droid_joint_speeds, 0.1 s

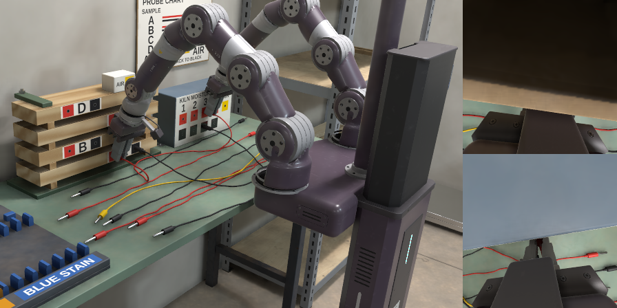R joints 2 37 -1 100 3 24 -5, 568 -200 101, 35 1 -94, 1 -100 0, 13. L joints 3 38 7 97 3 17 -4, 567 209 58, 36 0 -93, 1 -100 0, 13. Torso joints 602. Base. Camera -514 1204 651, 53 -76 -37, -80 -60 7

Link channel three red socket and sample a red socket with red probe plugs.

[0.00, 0.01, 0.00, -0.01, -0.01, 0.00, 0.01, 1.00, 0.00, 0.04, -0.01, -0.06, -0.01, 0.03, 0.01, 1.00, 0.000, 0.000, 0.000, 0.00]
